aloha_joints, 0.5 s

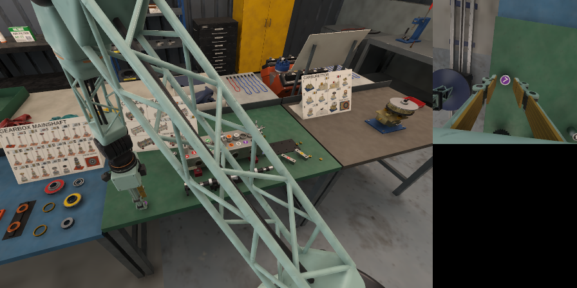R joints -34 45 118 0 17 124, 582 378 866, 0 0 -100, 100 1 0, 48. Torso joints 186. Base. Head -16 43. Camera 59 187 1621, 70 -20 -68, -28 -96 0
[-0.600, 0.787, 2.064, 0.003, 0.291, 2.161, 0.27, 0.186, 0.000, 0.000, 0.000, -0.279, 0.752]

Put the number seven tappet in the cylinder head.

[-0.600, 0.824, 2.059, 0.005, 0.259, 2.160, 0.12, 0.186, 0.000, 0.000, 0.000, -0.279, 0.753]
